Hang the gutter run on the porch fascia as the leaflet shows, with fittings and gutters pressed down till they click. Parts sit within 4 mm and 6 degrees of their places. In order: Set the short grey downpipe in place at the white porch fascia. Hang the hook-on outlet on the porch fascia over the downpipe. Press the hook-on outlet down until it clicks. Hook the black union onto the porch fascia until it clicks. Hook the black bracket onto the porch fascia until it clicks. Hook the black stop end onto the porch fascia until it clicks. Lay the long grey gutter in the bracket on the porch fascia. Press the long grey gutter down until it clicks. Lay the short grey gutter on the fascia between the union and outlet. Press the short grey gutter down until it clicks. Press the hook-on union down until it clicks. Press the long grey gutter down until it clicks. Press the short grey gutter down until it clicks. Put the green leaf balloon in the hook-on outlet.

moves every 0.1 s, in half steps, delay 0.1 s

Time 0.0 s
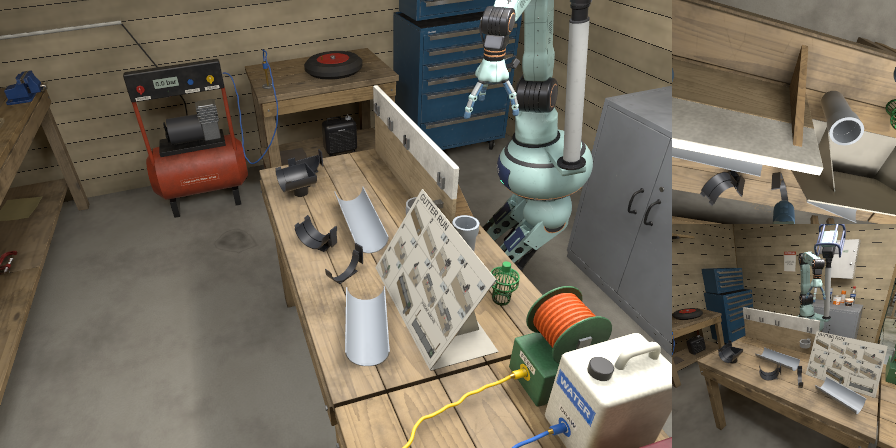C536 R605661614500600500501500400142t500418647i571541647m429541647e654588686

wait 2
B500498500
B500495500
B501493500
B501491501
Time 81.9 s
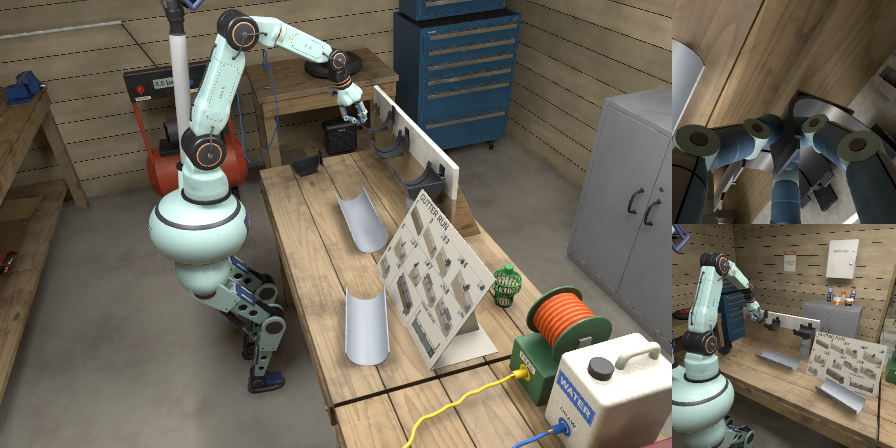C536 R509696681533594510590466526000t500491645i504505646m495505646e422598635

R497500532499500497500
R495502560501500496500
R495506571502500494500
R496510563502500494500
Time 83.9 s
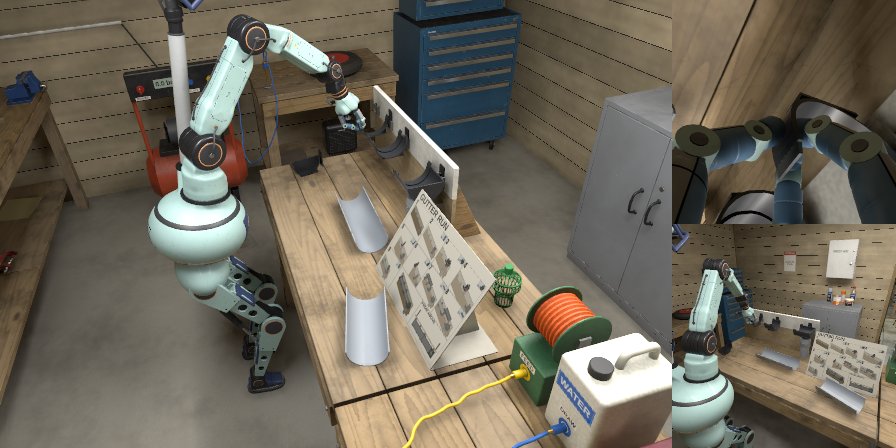C536 R508710696538592512588460525000t500493643i504507646m496507646e428604644

hold
hold
R504514501t500526480i466476461m534476461
R504498501t500510493i483486483m517486483
R504494501t500489502i508501498m492501498
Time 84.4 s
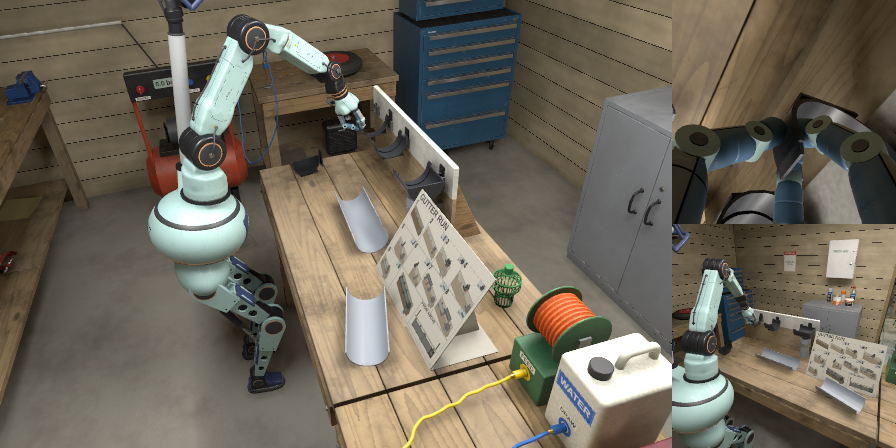C536 R508710696538592511588461525000t500493643i505507646m496507646e427604644

R503494499t500482503i518507501m482507501
R498488499t500481503
R496482499t500487502
R491466499t500496501
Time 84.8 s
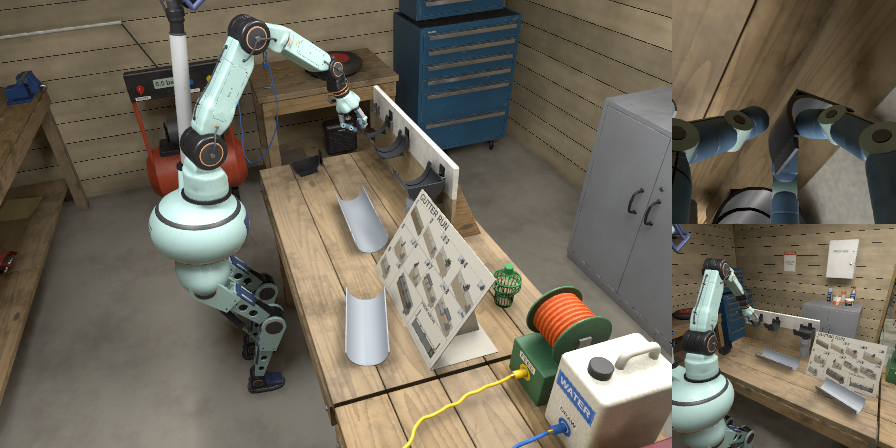C536 R508708696537592511589462525031t500474646i519511646m481511646e427604644

R482450498497498501500t500501500
R458452508493488503500
R433466520492480504500
R420504528491476506500
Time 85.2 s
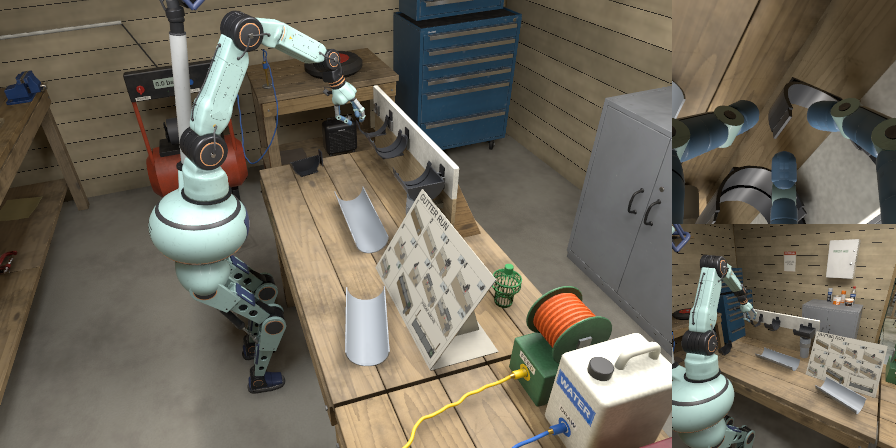C536 R501699697535593510588464532036t500473647i522513647m478513647e420599640

R416540530488472506500
R421560530490472508500
R421566530490472508500
R419568529492472509500
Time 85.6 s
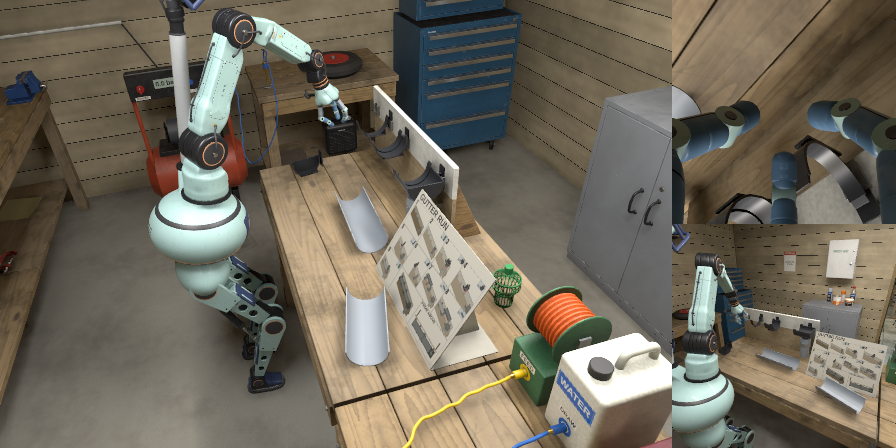C536 R483707704529595509581470551036t500474647i523513647m478513647e418599644

R423568527493474507500
R422568529493472507500
R422568529493472507500
R422568529493472507500
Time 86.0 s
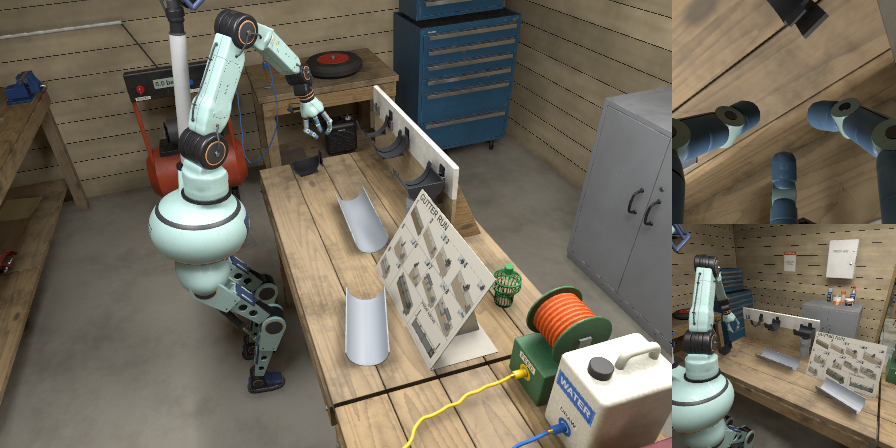C536 R466722710522597508569478569036t500474647i523513647m478513647e418602652

R426566527494474508500
R435556523495478507500
R451542518497484505500
R474522509499490504500
